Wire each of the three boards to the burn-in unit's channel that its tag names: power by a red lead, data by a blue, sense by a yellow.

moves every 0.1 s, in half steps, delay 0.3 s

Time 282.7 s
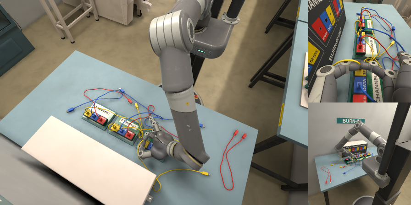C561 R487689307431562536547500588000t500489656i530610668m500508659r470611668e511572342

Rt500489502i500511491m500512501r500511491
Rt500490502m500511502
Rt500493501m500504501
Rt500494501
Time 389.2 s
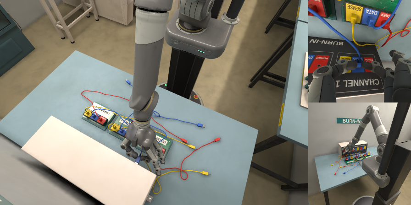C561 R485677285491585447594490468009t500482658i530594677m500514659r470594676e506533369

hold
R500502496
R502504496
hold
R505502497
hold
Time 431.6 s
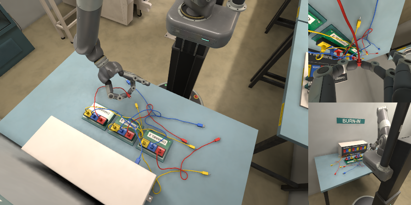C561 R470663354555569453581470551007t500483657i530595676m500513660r470603673e478527385

R525466433502528480500r500495502
R529482428503528477500
R532494426503526477500
R536508424501524478500
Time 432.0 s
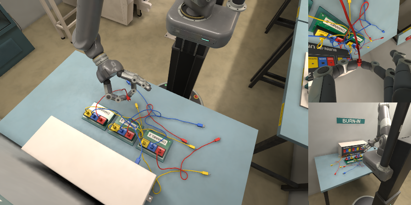C561 R473652341553563443584457531007t500483657i530595676m500513660r470598675e483521386

R539518425501524478500
R539522425502522480500
R539524425500522481500
R538524428499522479500
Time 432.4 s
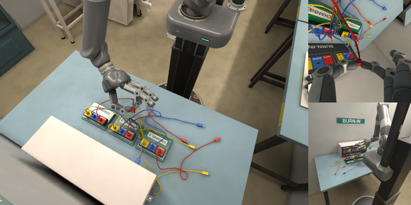C561 R482652322551554433579440512007t500483657i530595676m500513660r470596676e483523383

R537524430500522477500
R534524433502526473500
R531524436502528468500
R526524439500528465500
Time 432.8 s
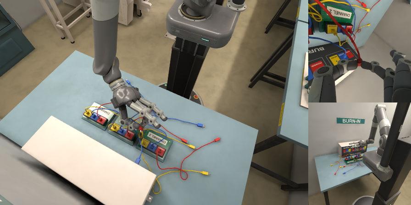C561 R489656307548548427570429500007t500483657i530595676m500513660r470596676e481531377

R520524444498526466500
R512524451499520472500
R505524457500514481500
R497520469499508491500
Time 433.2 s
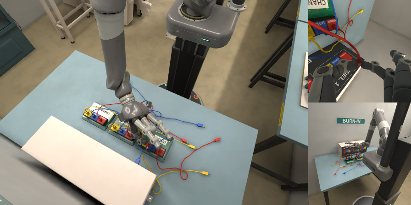C561 R496661293543537418549414487007t500483657i530595676m500513660r470596676e475542374

R495514480
R494508490t500510495i500499500m500483490r500498501
Rt500506497i500498501m500488494
Rt500507496i500499501m500487493
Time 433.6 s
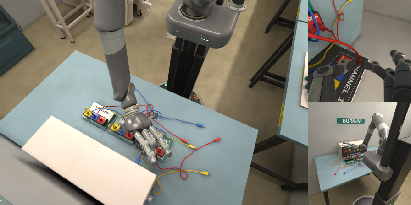C561 R496665284540532414537409483007t500483657i530595676m500513660r470596676e473549372

Rt500509496m500485492
Rt500510495m500483490
Rt500511494m500481489
Ri500500499
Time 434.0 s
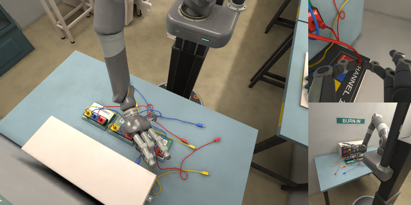C561 R496666283540532414537409483007t500483657i530594677m500513660r470594676e473549372

hold
R500502500t500509496m500485492
R499512498i500501500
R500526496
